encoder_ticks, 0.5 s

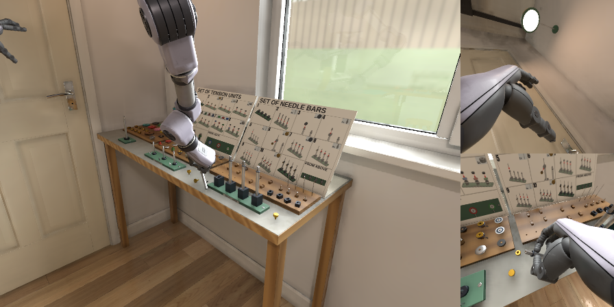R joints -48 27 94 149 30 -33, 119 -407 52, 50 24 -83, 10 -97 -22, 0, tips 15 36 108, 21 54 110, 5 44 66, -12 42 59, -28 39 53. L joints -57 15 135 0 28 0, 289 257 455, 92 -15 -37, -34 20 -92, 96, tips 15 12 123, 26 -105 124, 5 -106 125, -16 -106 122, -40 -102 103. Torso joints 778. Base. Camera -752 -495 434, 93 -2 -35, -2 -100 1
1505,2358,3120,3742,2387,1673,0,15,36,108,21,54,110,5,44,66,-12,42,59,-28,39,53,1394,2215,3583,2054,2371,2042,96,15,12,123,26,-105,124,5,-106,125,-16,-106,122,-40,-102,103,778,0,0,2048

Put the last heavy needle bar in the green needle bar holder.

1470,2288,3108,3328,2381,2235,0,16,38,107,21,51,108,5,44,66,-12,42,58,-28,39,52,1394,2215,3584,2054,2371,2041,96,15,12,123,26,-105,124,5,-106,125,-16,-106,122,-40,-102,103,778,0,0,2048
